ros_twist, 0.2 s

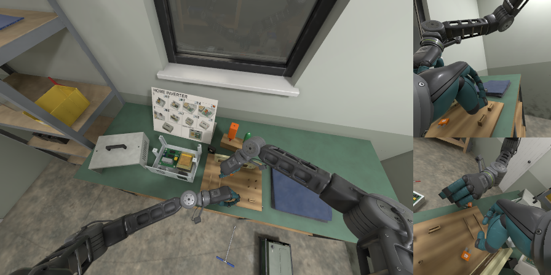R 445 -56 143, 3 -7 -100, -55 83 -8, 10, tips 18 29 107, 18 65 108, 7 43 74, -10 40 66. L 325 -105 129, -4 -75 -66, -56 57 -60, 0, tips 18 -38 106, 20 -52 107, 7 -45 65, -10 -42 57. Base. Head 11 59. Camera 227 14 827, 51 10 -86, 20 -98 0

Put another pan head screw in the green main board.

right_twist: {linear: {x: 0.000, y: 0.001, z: 0.065}, angular: {x: 0.00, y: 0.00, z: 0.00}}
right_gripper: {position: 0.010}
right_thumb: {thumb_x: 0.000, thumb_y: 0.000, thumb_z: 0.000}
right_index: {index_x: 0.000, index_y: 0.000, index_z: 0.000}
right_middle: {middle_x: 0.000, middle_y: 0.000, middle_z: 0.000}
right_ring: {ring_x: 0.000, ring_y: 0.000, ring_z: 0.000}
left_twist: {linear: {x: 0.063, y: -0.091, z: 0.042}, angular: {x: -0.28, y: 0.27, z: 0.60}}
left_gripper: {position: 0.000}
left_thumb: {thumb_x: 0.000, thumb_y: 0.000, thumb_z: 0.000}
left_index: {index_x: 0.000, index_y: 0.000, index_z: 0.000}
left_middle: {middle_x: 0.000, middle_y: 0.000, middle_z: 0.000}
left_ring: {ring_x: 0.000, ring_y: 0.000, ring_z: 0.000}
cmd_vel: {linear: {x: 0.000, y: 0.000}, angular: {z: 0.00}}
head: {pan: 0.00, tilt: 0.00}
